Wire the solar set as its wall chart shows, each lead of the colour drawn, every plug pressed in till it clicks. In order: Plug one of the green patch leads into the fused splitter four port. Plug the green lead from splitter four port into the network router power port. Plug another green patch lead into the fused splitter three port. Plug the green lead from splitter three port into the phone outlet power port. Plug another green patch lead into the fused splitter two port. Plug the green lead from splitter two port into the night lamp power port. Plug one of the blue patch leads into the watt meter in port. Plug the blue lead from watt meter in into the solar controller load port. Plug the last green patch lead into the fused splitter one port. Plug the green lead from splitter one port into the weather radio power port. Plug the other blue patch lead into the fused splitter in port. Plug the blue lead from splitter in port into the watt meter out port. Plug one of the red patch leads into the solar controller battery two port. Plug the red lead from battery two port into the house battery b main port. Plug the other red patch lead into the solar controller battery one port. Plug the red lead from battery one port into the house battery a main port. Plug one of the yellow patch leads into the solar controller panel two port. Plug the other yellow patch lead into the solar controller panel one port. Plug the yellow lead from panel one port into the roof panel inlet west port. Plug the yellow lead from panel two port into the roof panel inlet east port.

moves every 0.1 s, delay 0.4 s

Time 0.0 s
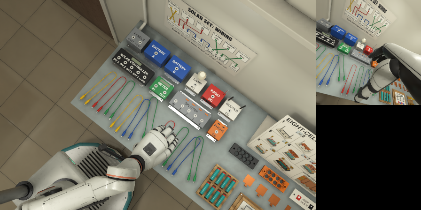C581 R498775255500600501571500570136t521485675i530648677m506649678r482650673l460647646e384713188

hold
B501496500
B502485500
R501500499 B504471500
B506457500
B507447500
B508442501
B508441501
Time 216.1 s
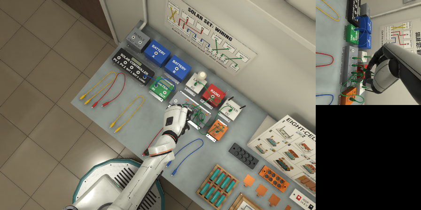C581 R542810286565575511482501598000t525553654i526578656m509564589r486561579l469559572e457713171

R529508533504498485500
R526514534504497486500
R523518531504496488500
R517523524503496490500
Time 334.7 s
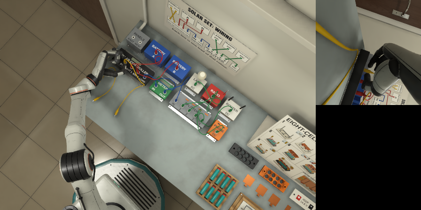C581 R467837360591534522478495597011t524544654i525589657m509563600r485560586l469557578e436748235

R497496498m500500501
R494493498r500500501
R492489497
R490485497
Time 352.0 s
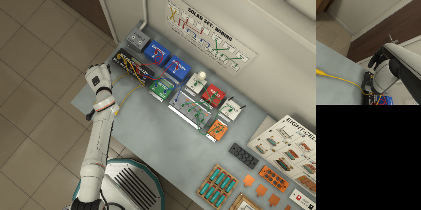C581 R442823333514594531438484577010t524544655i525589657m509562605r486557594l470555584e454719199

R498512488485495510500
R499514490484495510500
R498515491484495510500
R499517493484496510500
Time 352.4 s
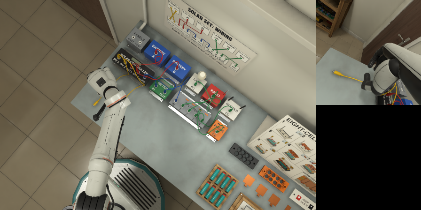C581 R439827325495599512434488574010t524544655i525589657m509562605r486557594l470555584e457721203

R498518493485496508500
R498518493488497506500
R498514494492499504500
R500506497496500502500
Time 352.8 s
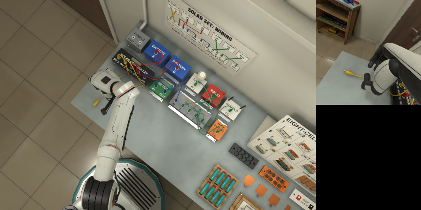C581 R437833319481598489429495571010t524544655i525589657m509562605r486557594l470555584e460727214

R500500499
hold
hold
R495501494500499500500
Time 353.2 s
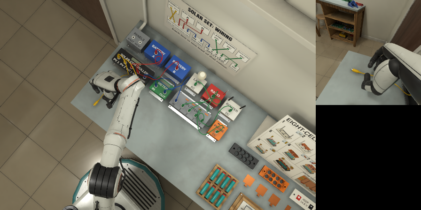C581 R436840316475593473427500568010t524544655i525589657m509562605r486557594l470555584e463735224

R490503489
R487505485
R486508483501499500500
R488512486
R492515491500499500500
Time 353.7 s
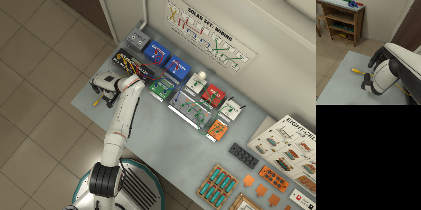C581 R435840316475593472427500568010t524544655i525589657m509562605r486557594l470555584e463735224

R496515495
R498512497
R500508499
R501506499
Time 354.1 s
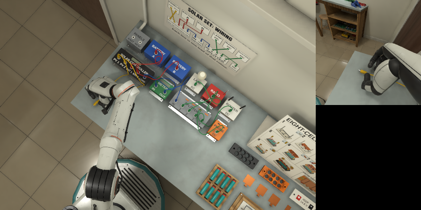C581 R430844310475593473426500567010t524544655i525589657m509562605r486557594l470555584e461733222

hold
hold
Rt500502500i500498500
Rt499505500i500495500
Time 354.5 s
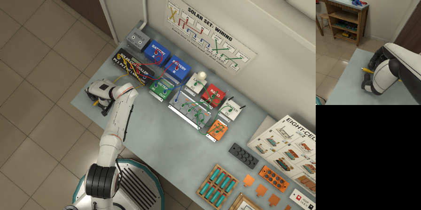C581 R429850309475593472426500567010t524544655i525589657m509562605r486557594l470555584e461734224

hold
Ri500496500
Rt500502500i501496500
Ri501496500
Rt500503501i500496501
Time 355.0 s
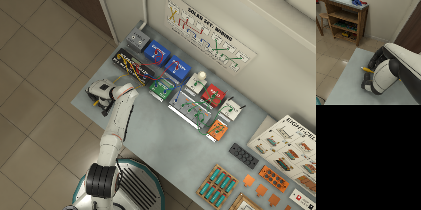C581 R429850309475593472426500567007t525546654i525587656m509562605r486557594l470555584e461735224

Ri500496501
Rt499503500i500495500
Rt500501499i500498499
Rt500505497i501495496m500500497r500500496l500501497
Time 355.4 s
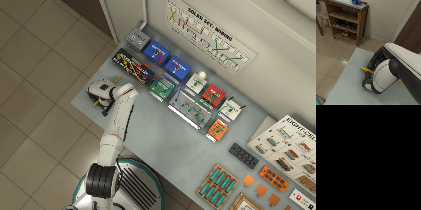C581 R429850309475593472426500567000t525550654i526582656m509562605r486557594l470555584e461735224

Rt501509495i502491494m500500495l501500496
Rt501510496r500500496l501501496
Rt501510496i501491496m500500495r500500496l501501496
Rt501509497i501493497m500500496r500500496
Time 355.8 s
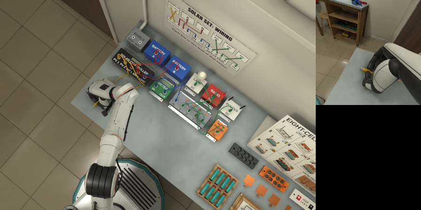C581 R429850309475593472426500567000t525551655i526579657m509562605r486557594l470555584e461735224

Rt501510496i501491496m500500496r500501496l500501497
R499499499m500500496r500501496l500501497
R499493498502500499500i502491496m500500496r500501496l500501497
R499485497505500498500m500500496r499501496l500501497
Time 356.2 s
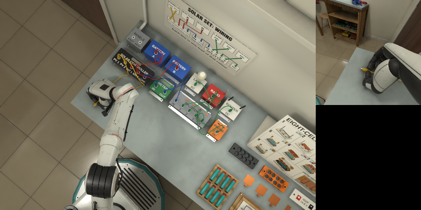C581 R429850309475593472426500567000t525553653i526578655m509562599r486557589l470557579e461735224

R499475496509500497500t501507497i501494497m500501496l500501497
R499469497513501495500t501506498i500495498r499502498l500501498
R501468500515501493500t501507497i501494497m500502498
R504469504516502492500t501508496i501493496m500501499r500502499
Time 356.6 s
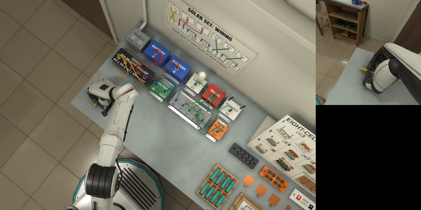C581 R429850309476593473426500567000t524553654i526578656m509562594r486558583l470558575e461734223

R509472509515503491500t502509496i502492496r500502499
R512474514515503491500t502510495i502491495
R514477518515504491500
R516480520515505490500t501511495i501490495
